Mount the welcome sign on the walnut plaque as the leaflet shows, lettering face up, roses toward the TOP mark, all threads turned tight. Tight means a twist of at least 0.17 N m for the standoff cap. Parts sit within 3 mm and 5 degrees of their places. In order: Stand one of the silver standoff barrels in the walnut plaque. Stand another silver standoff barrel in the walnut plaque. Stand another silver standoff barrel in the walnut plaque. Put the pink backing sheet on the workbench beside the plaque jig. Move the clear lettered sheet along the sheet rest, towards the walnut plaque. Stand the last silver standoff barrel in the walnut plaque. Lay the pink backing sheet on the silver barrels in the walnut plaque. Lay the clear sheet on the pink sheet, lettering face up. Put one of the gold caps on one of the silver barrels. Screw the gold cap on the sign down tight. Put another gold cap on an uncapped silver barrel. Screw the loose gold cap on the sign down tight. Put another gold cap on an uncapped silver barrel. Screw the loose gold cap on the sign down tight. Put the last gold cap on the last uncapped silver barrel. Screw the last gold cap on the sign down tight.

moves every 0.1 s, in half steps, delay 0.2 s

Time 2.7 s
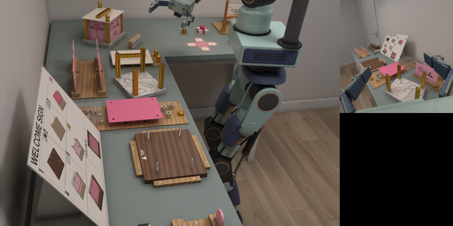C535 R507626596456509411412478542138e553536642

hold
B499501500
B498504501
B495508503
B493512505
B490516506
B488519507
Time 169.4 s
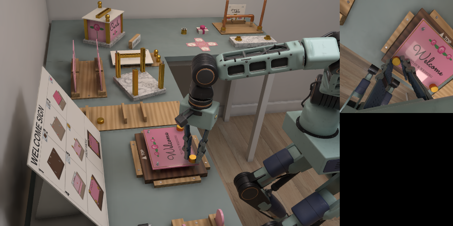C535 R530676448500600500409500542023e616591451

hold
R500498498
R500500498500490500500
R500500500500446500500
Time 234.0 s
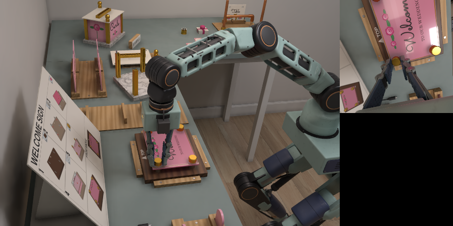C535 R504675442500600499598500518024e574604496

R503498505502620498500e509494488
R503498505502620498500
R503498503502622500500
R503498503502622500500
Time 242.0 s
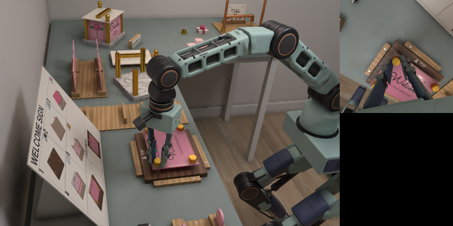C535 R504676442500600500411500545024e582598481

R502498500500502500508
hold
hold
R500500500500492500500
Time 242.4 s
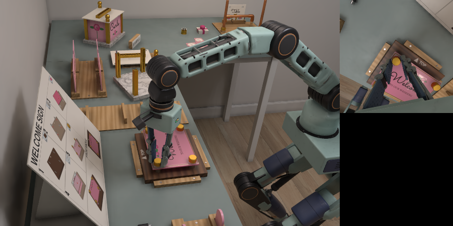C535 R504675443500600500412500547031e582597481

R500500500500450500500e493502513
R500500500500404500500
R500500502500384498500
R500500500500382498500
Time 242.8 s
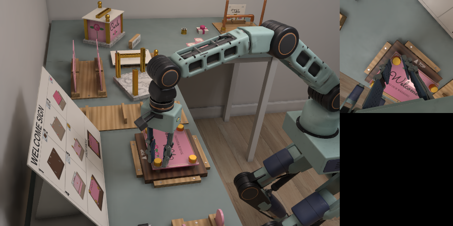C535 R504675442500600500405500532032e582598482

R500500498500382498500
R500500500500380500500
R500500500498378500500e489504522
R500500500500382498500
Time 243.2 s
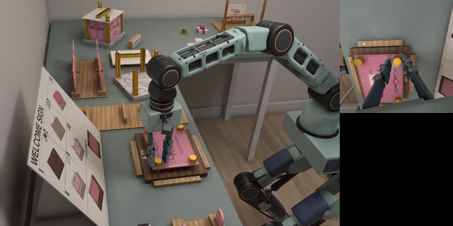C535 R504675443500600500415500448032e580598486

R498502500500380498500
R500500500500378498500
R500500502500382500500e487508522
R500500498500382500500
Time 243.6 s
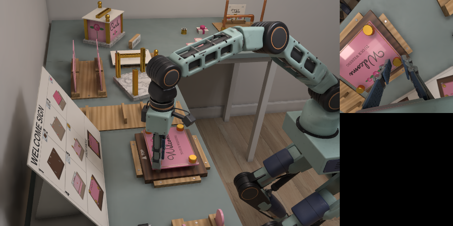C535 R504675442500600500477500403032e578600490

R500502500500382498500
R500500500500380498500
R500500500500378498500
R500500500500380498500
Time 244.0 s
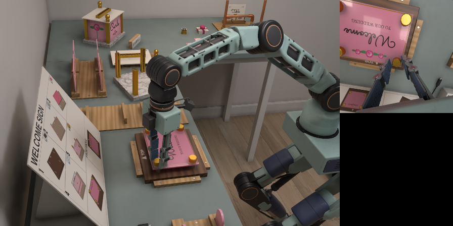C535 R504675443500600500570500428032e576602493

R500500500500380500500
R500500500500380500500e488512518
R500500500500380498500
R500502500500380498500
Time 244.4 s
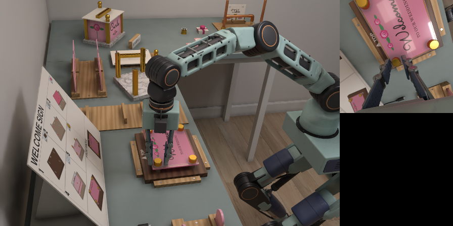C535 R504675442500600500599500511032e574604496

R500500500500380500500
R500500500500380500500
R500500500500382498500
R500502500500390498481e489518512
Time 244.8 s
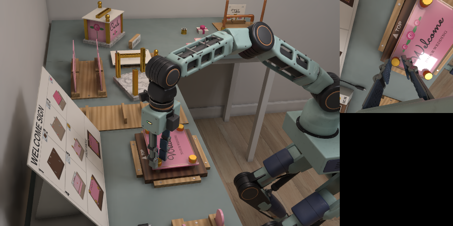C535 R504675443500600500553500585032e571607499

R500502500500430500500
R500500500500474500500
hold
R500498502500508500500
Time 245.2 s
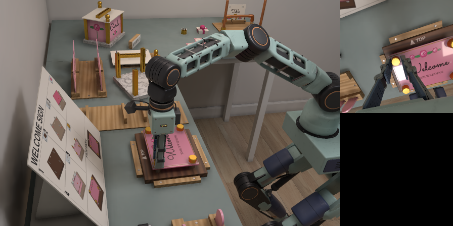C535 R504676442500600500481500598024e570609501

R500498502500550500500
R500498502500596500500
R500498502500618502500
R502498502500622502500
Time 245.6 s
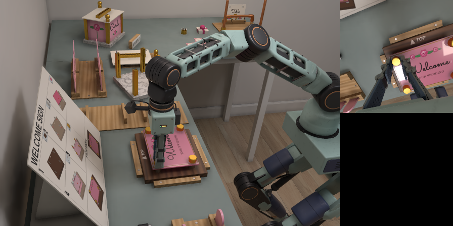C535 R504676442500600500494500600024e570609500

R501498504502624500500e508490491
R501498504502624500500
R501498504502622500500
R501498504500622500500
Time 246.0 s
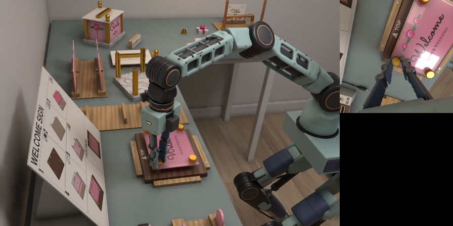C535 R504676442500600499573500568024e572606498

R503498507500622500500
R503498507502624500500
R503498505502624498500e509492486
R503498505502622498500
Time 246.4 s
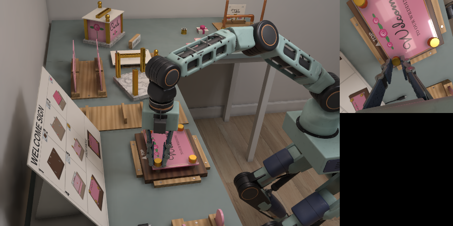C535 R504676442500600499599500486024e574603496

R505498505500624500500
R505498505502624500500
R503498503500624500500
R503498503500622498500
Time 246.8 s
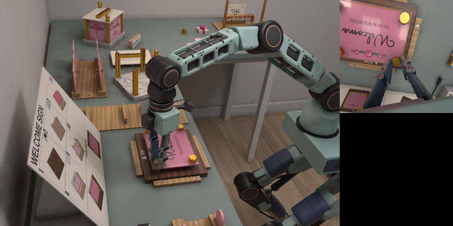C535 R504676442499600499550500414023e576601493

R503498503500622500500e507496485
R503496503502624500500
R503496503500624500500
R503496503500622500500
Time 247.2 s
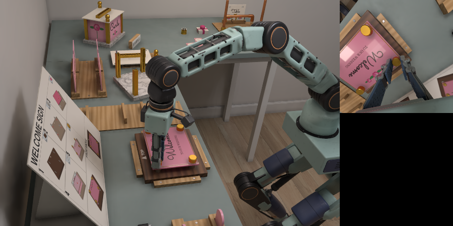C535 R504676442500600499464499407023e578599489

R503496503502622500500
R503496503502622500500
R503496503502624500500
R503496503500614500500e508496490
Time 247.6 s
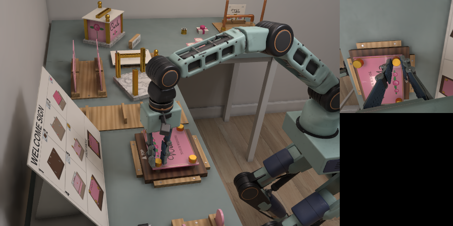C535 R504676442500600500404500471023e580598485

R503496503500572500500
R503496503502528500500
R503496503502506500500
hold
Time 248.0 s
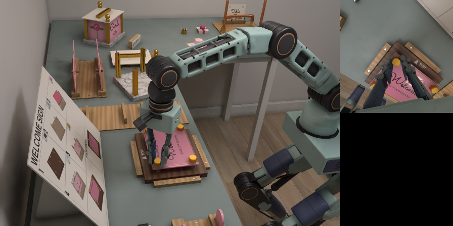C535 R504676442500600499410500544023e582598482

R503496503500502500510
R503496503500502500508
hold
hold
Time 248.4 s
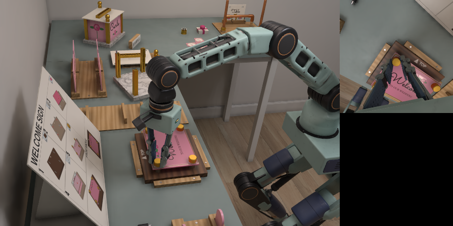C535 R504676442500600500411500546024e582598482

R500500500500492500500
R500500500500450500500
R500500500500406498500
R500500500500386498500
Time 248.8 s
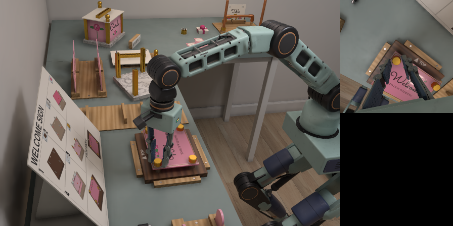C535 R504675443500600500410500544031e582597482

R498500500500382500500
R500500500500382500500
R500500500500382498500e487508522
R500500500500382498500
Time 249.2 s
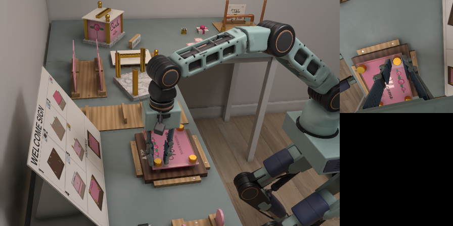C535 R504675442500600500405500468031e581598485

R498500502500380500500
R500500500500380500500
R500500500500382498500
R500502500500380498500
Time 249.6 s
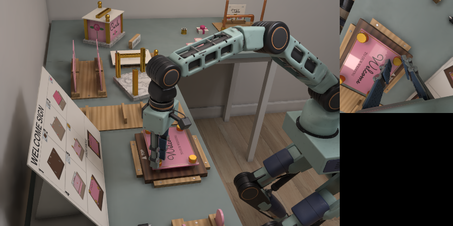C535 R504675443500600500465500406031e578599489

R500500500500382498500
R500500500500382498500e488514520
R500500498500380498500
R500500500500380500500
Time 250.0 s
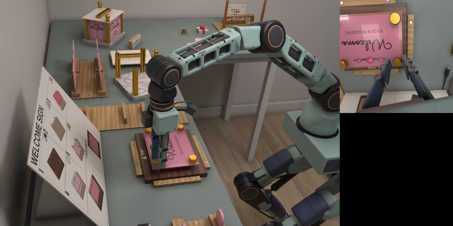C535 R504675443500600500541500409031e577601492

R500500498500380500500
R500500500500382498500
R500502500500382498500
R500502502500382498500e488516516
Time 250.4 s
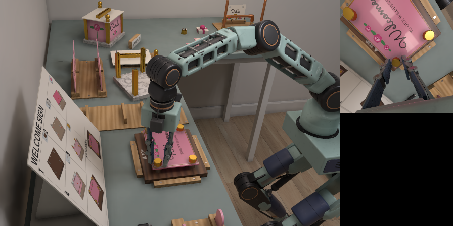C535 R504675443500600500599500485031e574603495

R500500500500390500481
R500500500500432500500
R502500500500474500500
R504500501500496498500
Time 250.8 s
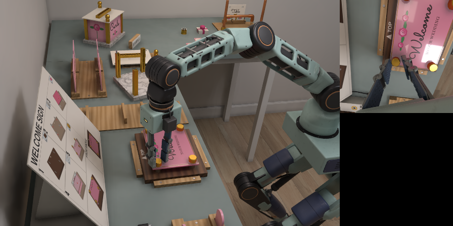C535 R504675443500600500575500566029e572606498

R504500501500510498500
R504500501500550498500
R506500501500594500500
R504500501500616500500
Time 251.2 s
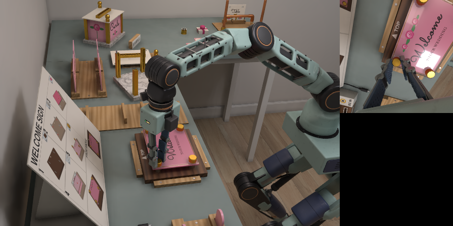C535 R504675442500600500569500573023e572606498

R504500501500622500500e508490490
R504500501500624500500
R504500501500622500500
R502500500500622500500
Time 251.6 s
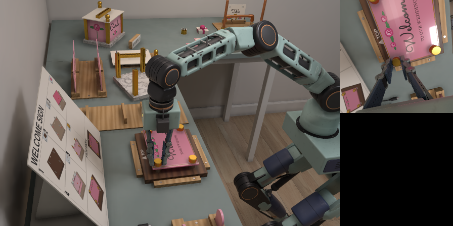C535 R504675443500600499600500504023e574604496

R502498500500620500500
R502498500500620500500
R502498502500622500500e507492487
R502498502500620500500
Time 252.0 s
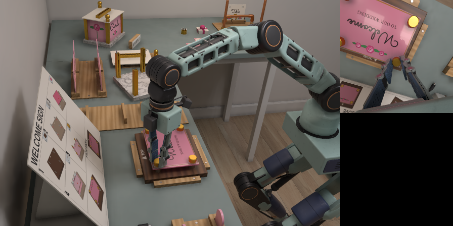C535 R504676442500600499566500425023e576601493

R502498502502622500500
R502498502502622500500
R501498504500620500500
R501498504500620500500
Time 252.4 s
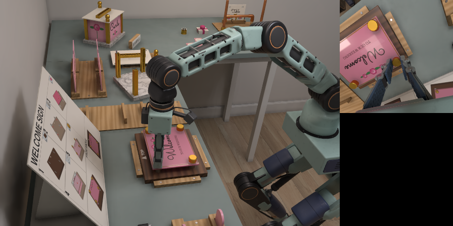C535 R504676442500600500482499402023e578600490

R501498504502620500500
R501498504502620500500e509496488
R503498507502622500500
R503498507502622500500
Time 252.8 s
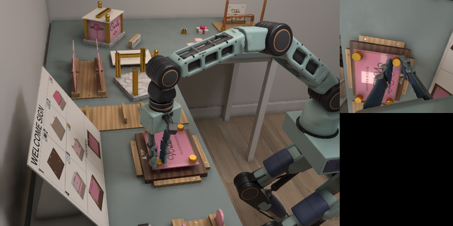C535 R504676442500600499419500442023e580599486

R503498507502612500500
R503498503502574500500
hold
hold
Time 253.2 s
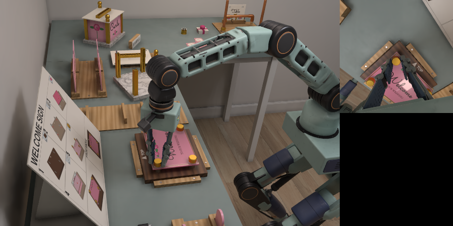C535 R504676443500600500407500536024e582598483

hold
hold
R500498498500530500500
R500498498500554500500
R500498500500542500500
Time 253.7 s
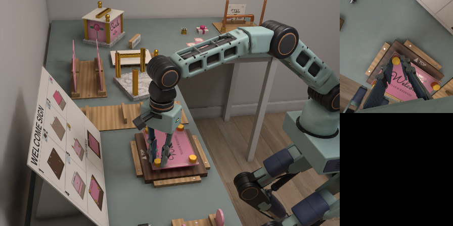C535 R504676443500600500411500546024e582598482

hold
hold
R500498500500502500514
hold
